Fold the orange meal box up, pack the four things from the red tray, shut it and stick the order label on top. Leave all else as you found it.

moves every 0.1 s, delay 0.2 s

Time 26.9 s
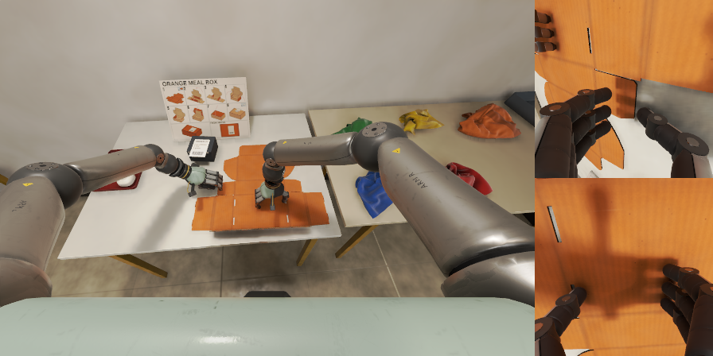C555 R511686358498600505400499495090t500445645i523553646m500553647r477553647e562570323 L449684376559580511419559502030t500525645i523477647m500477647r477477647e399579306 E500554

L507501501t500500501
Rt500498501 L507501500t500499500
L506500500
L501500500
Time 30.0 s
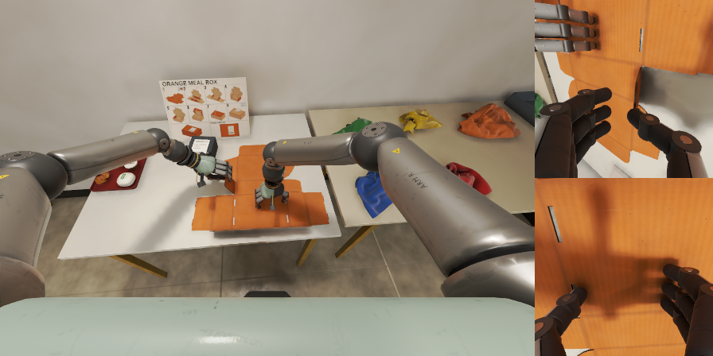C555 R511686359499600505400499495089t500446645i523554646m500553647r477553647e561570323 L461669377558581511419558502018t500513642i523477647m500477647r477477647e396572307 E500554

Lt500513504
Lt500513504
Lt500514504
Lt500513504
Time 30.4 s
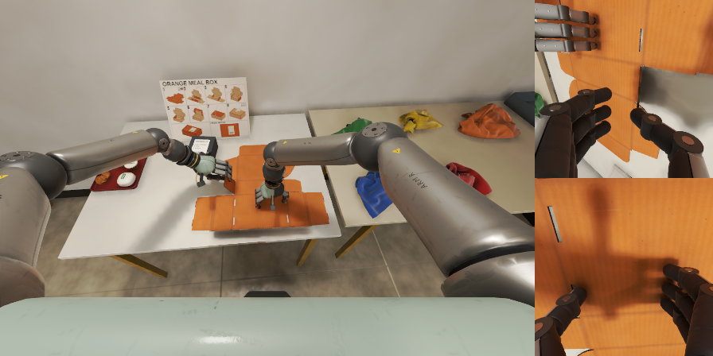C554 R511686359498600505400499495090t500446645i523553647m500553647r477553647e562570323 L460668377558581511419558502024t500519643i523477647m500477647r477477647e396572307 E500554

Lt500512503
Lt500510503
hold
hold
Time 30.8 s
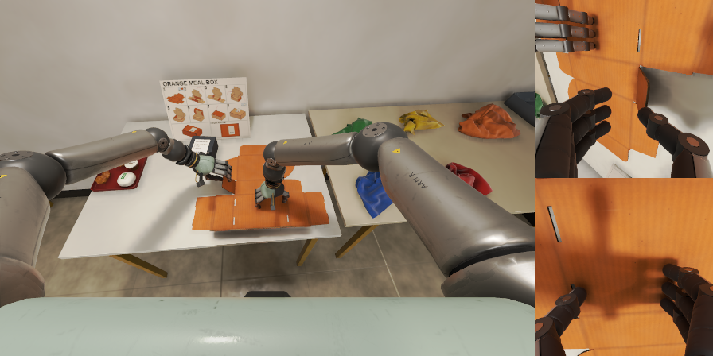C554 R511686359498600505400499495090t500446645i523553647m500553647r477553647e562570323 L460668377557581511418558502033t500528645i523477647m500477647r477477647e396572307 E500554

Lt500499501
Lt500496500
Rt500498501 Lt500493499
Lt500490499
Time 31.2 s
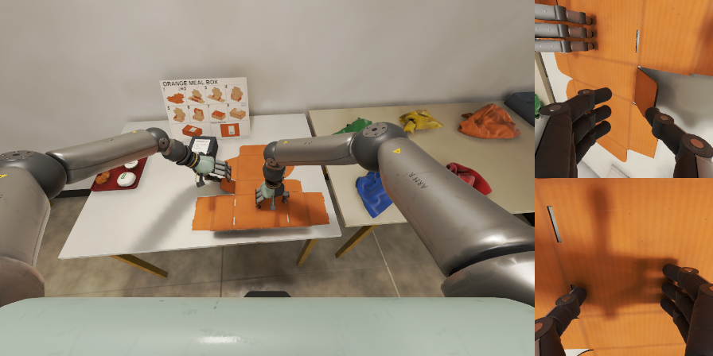C554 R511686359498600505400499495090t500445645i523553647m500553647r477553647e562570323 L460669377557582511418557502040t500535647i523477647m500477647r477477647e396572307 E500554

L500505500t500489498
L489507500t500489498
Rt500498500 L476512499t500491498
L468514499500500498500t500495499
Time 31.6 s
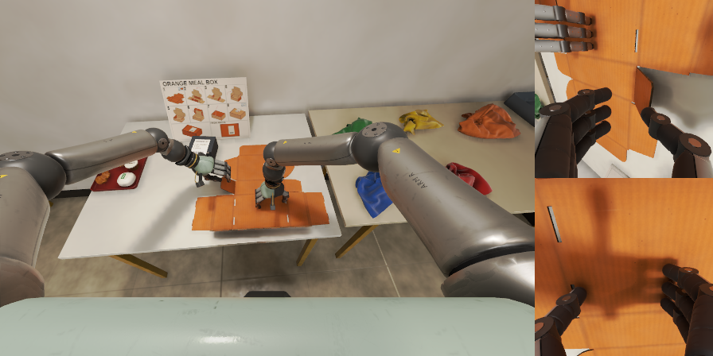C554 R511686359499600505400499495090t500446645i523553647m500553647r477553647e562570323 L458669376557581511418557502033t500528646i523477647m500477647r477477647e395572307 E500554

Rt500497500 L475520500t500499500
Ri500510500 L487528502t500502500
L501527503
L510519504
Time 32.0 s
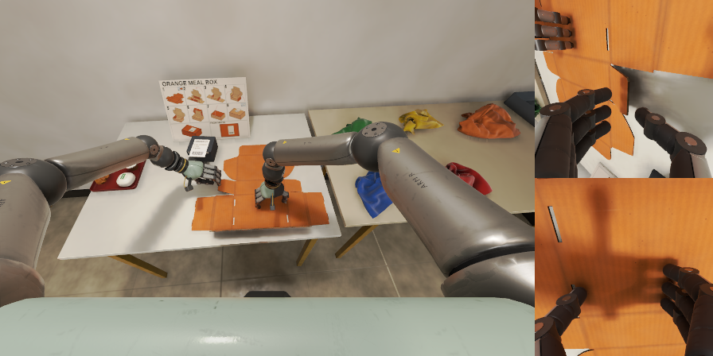C555 R511686359499600505400499495090t500446645i523553646m500553647r477553647e562570323 L447678376559580511420559502028t500523645i523477647m500477647r477477647e397576305 E500554

L516509504
L518503504
Rt500497500 L514501503
hold
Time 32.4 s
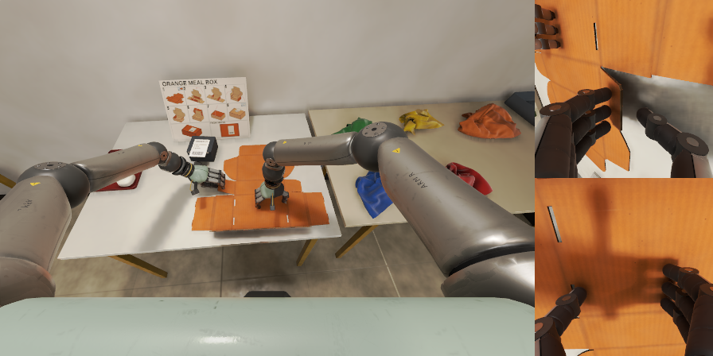C555 R511686358499600505400499495090t500445645i523553646m500553647r477553647e561570323 L453683378559580511419559502030t500524645i523477647m500477647r477477647e402580307 E500554

hold
hold
L503499501499500501500i500501500m500501500r500501500
L507497502497500502500t500497500i500504500m500504500r500504500
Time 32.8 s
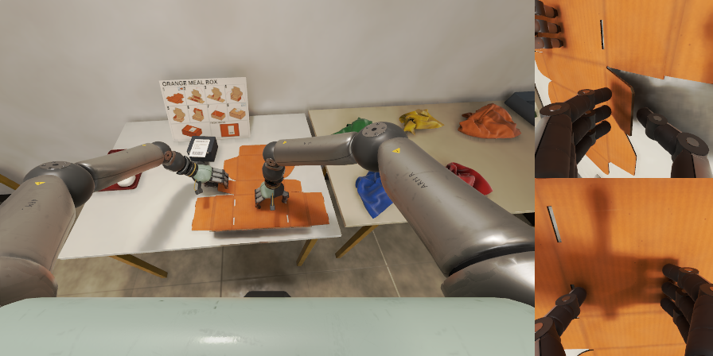C555 R511686358498600505400499495090t500445645i523553646m500553647r477553647e562570323 L454684378559580511419559502030t500525645i523477647m500477647r477477647e403580308 E500554

Ri500511500 L509496502496500503500t500496500i500505500m500505500r500505500
L508496503496500503500i500505500m500505500r500505500
L508497503496500502500t500496500i500505500m500505500r500505500
L508497502496500502500t500496500i500505500m500505500r500505500
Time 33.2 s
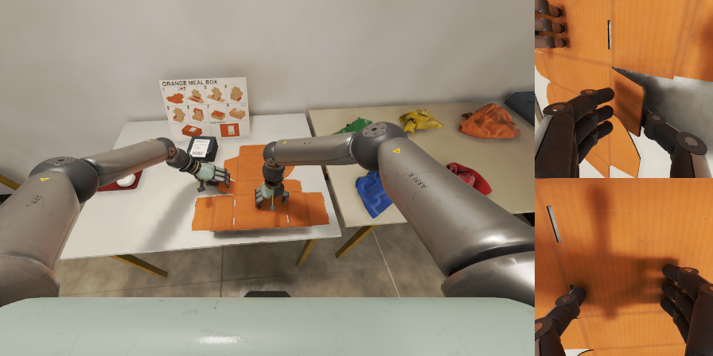C555 R511686358498600505400499495090t500445645i523553646m500553647r477553647e561570323 L457682379556583507417556500023t500522645i523481647m500481647r477482647e406579310 E500554

L508497502497500503500t500496500i500505500m500505500r500505500
L508497502497500502500t500496500i500505500m500505500r500505500
L505498501498500501500t500501500i500505500m500505500r500505500
Li500505500m500505500r500505500
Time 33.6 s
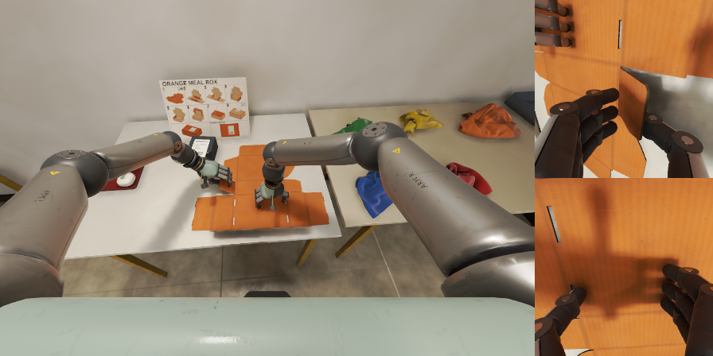C555 R511686358498600505400499495090t500445645i523553646m500553647r477553647e562570323 L460681379553584503416554497014t500518645i523487647m500487647r477487647e411578313 E500554

Ri500511500 L501500500i500505500m500505500r500505500
Li500505500m500506500r500505500
Li500505500m500505500r500505500
Ri500512500 Lt500496499i500501499m500501499r500501499
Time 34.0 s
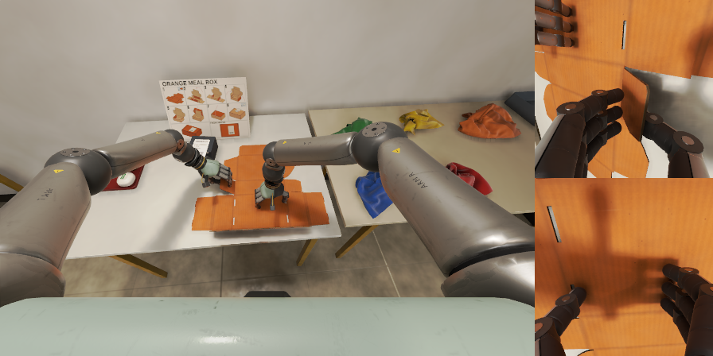C555 R511686358498600505400499495090t500445645i523553646m500553647r477553647e562570323 L460681379553585502415553497011t500520645i523491647m500492647r477492647e411577314 E500554

Lt500492497i500502498m500501498r500502498
Lt500487495i500503497m500503497r500503497
Lr500504498
Lt500491497i500503499m500504499
